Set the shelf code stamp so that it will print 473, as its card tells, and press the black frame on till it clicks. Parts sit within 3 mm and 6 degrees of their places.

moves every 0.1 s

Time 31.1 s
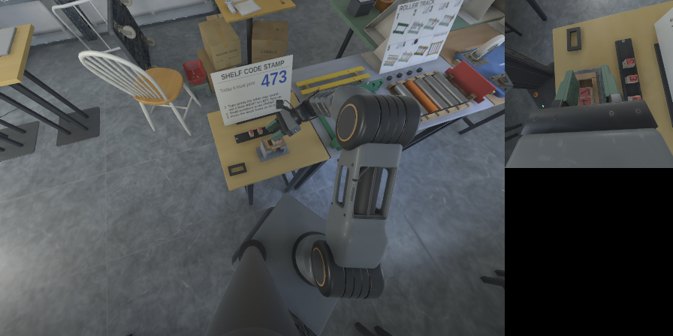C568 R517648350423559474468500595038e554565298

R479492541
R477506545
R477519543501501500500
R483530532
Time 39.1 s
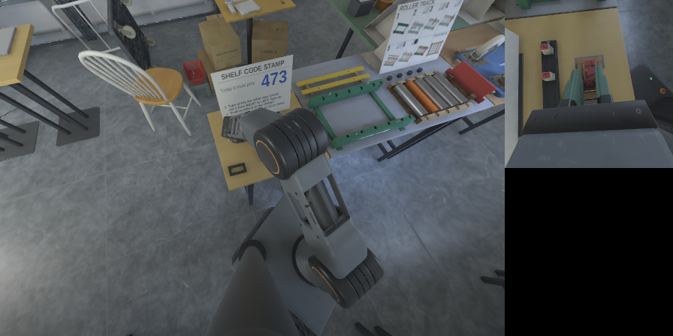C568 R522654347579558519531487406021e516566288

R500504498508500503500
R501504498508500503500
R501505498507500502500
R501503498
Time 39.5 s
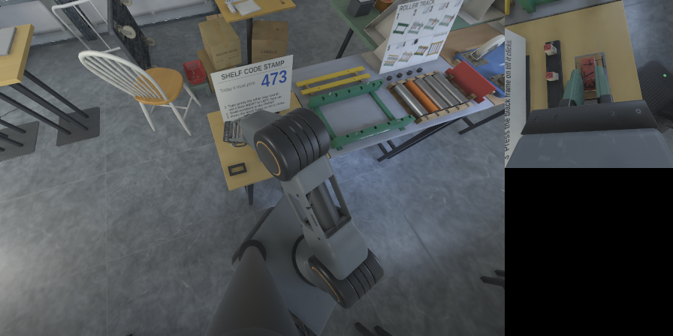C568 R523656346577559525532499405021e517565287

R501501499
hold
hold
hold
R500500500500500500517
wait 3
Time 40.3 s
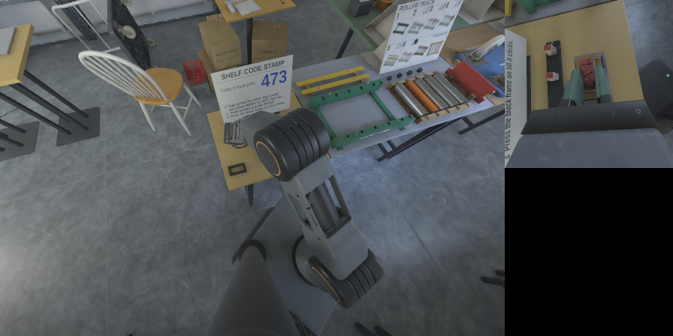C568 R523656346577559526532500405023e517565287

hold
hold
hold
hold
R500497500500500500528
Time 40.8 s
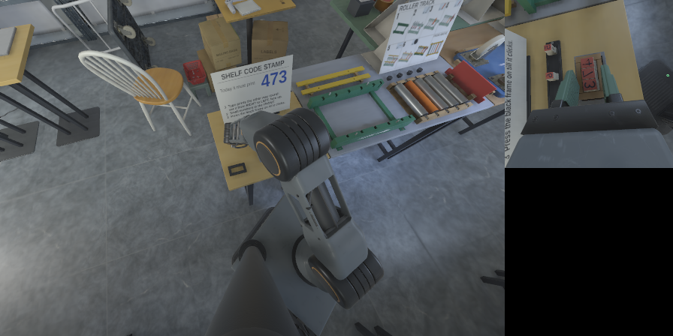C568 R523656346577559526532500405038e517565287

R500492500
R496486497
R487481491
R475483484500501501500
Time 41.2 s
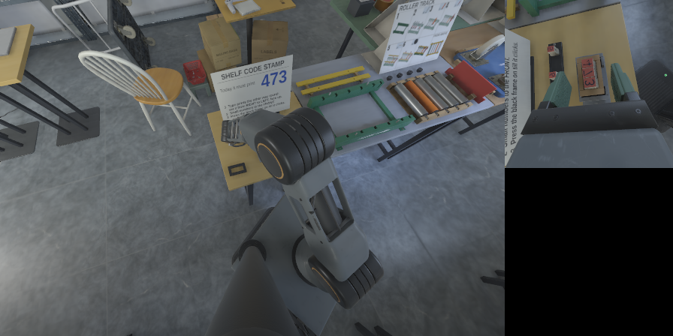C568 R520650344577559526532500405066e517562284

R464492478
R458498475500502501500
R458501474500503501500
R458503474499502502500
